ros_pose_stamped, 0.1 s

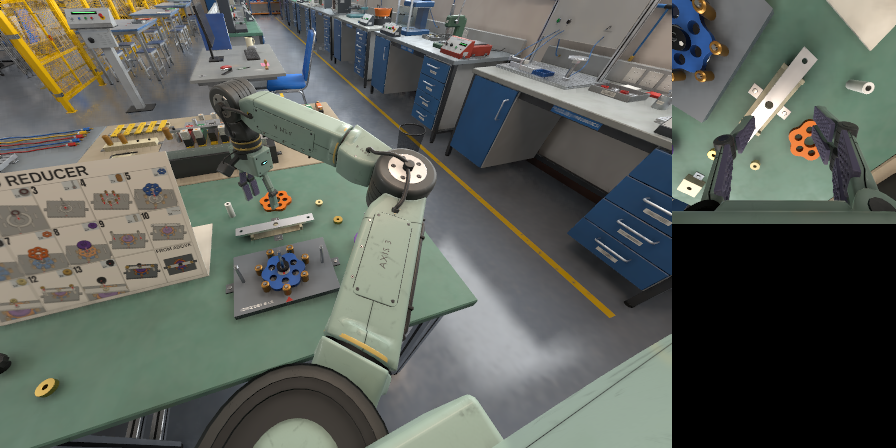R 767 -33 107, -1 1 -100, 83 56 -1, 73. Base. Camera 231 -30 521, 64 -26 -72, -38 -93 0
pose: {position: {x: 0.7671, y: -0.0327, z: 0.1066}, orientation: {x: -0.468, y: -0.883, z: 0.001, w: 0.007}}
gripper: {position: 0.0727}
base: {forward: 0.0000, left: 0.0000, turn_left: 0.000}

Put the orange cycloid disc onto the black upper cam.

pose: {position: {x: 0.8140, y: -0.0455, z: 0.0868}, orientation: {x: -0.387, y: -0.922, z: 0.001, w: 0.000}}
gripper: {position: 0.1062}
base: {forward: -0.0001, left: 0.0000, turn_left: 0.000}
